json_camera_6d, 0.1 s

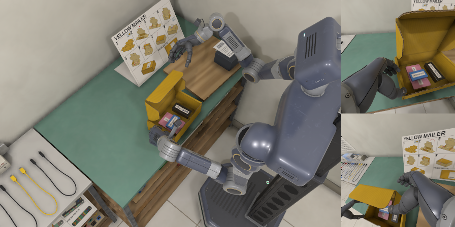R 37 -233 1316, -29 95 14, -79 -32 52, 75, tips 15 2 124, 21 92 125, 4 92 125, -13 93 121, -27 91 108. L -24 86 1320, 33 4 94, 86 40 -32, 50, tips 15 -14 124, 21 -79 126, 4 -79 125, -12 -80 122, -27 -82 109. Base. Camera 2039, 0 -53 -85
{"right": {"position": [0.037, -0.233, 1.316], "rotation": [-0.536, -0.040, -0.843, -0.791, -0.324, 0.519], "gripper": 0.075, "thumb": [0.015, 0.002, 0.124], "index": [0.021, 0.092, 0.125], "middle": [0.004, 0.092, 0.125], "ring": [-0.013, 0.093, 0.121], "little": [-0.027, 0.091, 0.108]}, "left": {"position": [-0.024, 0.086, 1.320], "rotation": [0.392, -0.914, -0.104, 0.858, 0.404, -0.318], "gripper": 0.050, "thumb": [0.015, -0.014, 0.124], "index": [0.021, -0.079, 0.126], "middle": [0.004, -0.079, 0.125], "ring": [-0.012, -0.080, 0.122], "little": [-0.027, -0.082, 0.109]}, "base": [0.000, 0.000, 0.000]}

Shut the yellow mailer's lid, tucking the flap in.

{"right": {"position": [0.005, -0.199, 1.291], "rotation": [-0.552, -0.006, -0.834, -0.789, -0.320, 0.525], "gripper": 0.075, "thumb": [0.015, 0.002, 0.124], "index": [0.021, 0.092, 0.125], "middle": [0.004, 0.092, 0.125], "ring": [-0.013, 0.093, 0.121], "little": [-0.028, 0.094, 0.107]}, "left": {"position": [-0.021, 0.091, 1.330], "rotation": [0.384, -0.919, -0.094, 0.852, 0.392, -0.348], "gripper": 0.054, "thumb": [0.016, -0.014, 0.124], "index": [0.020, -0.086, 0.126], "middle": [0.004, -0.079, 0.125], "ring": [-0.012, -0.080, 0.121], "little": [-0.027, -0.083, 0.109]}, "base": [0.000, 0.000, 0.000]}
